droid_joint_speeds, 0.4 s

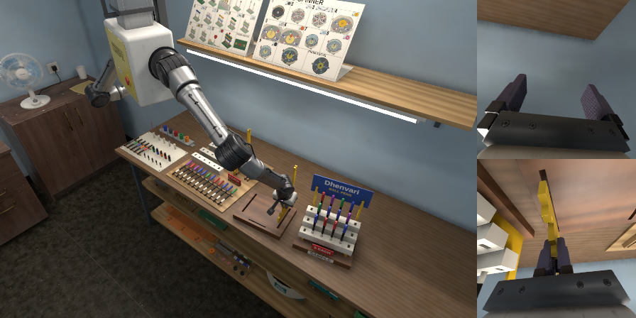R joints 8 64 -51 68 95 -27 -42, 354 -571 125, 31 14 -94, -42 91 0, 8. L joints -42 17 19 133 12 -50 18, 271 408 304, 69 19 -70, -27 96 0, 94. Torso joints 656. Base. Camera -344 -1259 1171, 42 65 -63, 84 -55 -1

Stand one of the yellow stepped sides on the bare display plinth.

[0.00, -0.04, 0.02, -0.07, 0.05, -0.01, -0.09, 1.00, 0.00, 0.00, 0.00, 0.00, 0.00, 0.00, 0.00, 0.00, 0.000, 0.000, 0.000, 0.000]
